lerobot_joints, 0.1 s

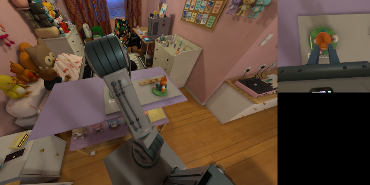R joints -16 23 -32 101 16 43 -7, 603 -94 203, 28 -7 -96, -26 -97 0, 22. Torso joints 570. Camera -11 103 681, 55 -40 -73, -59 -81 0
{"j1.pos": -15.5, "j2.pos": 22.7, "j3.pos": -31.6, "j4.pos": 100.8, "j5.pos": 15.9, "j6.pos": 43.5, "j7.pos": -7.2, "grip.pos": 20, "t1.pos": 570.2}

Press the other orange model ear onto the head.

{"j1.pos": -15.2, "j2.pos": 18.3, "j3.pos": -33.1, "j4.pos": 101.1, "j5.pos": 13.7, "j6.pos": 45.9, "j7.pos": -7.4, "grip.pos": 20, "t1.pos": 570.2}
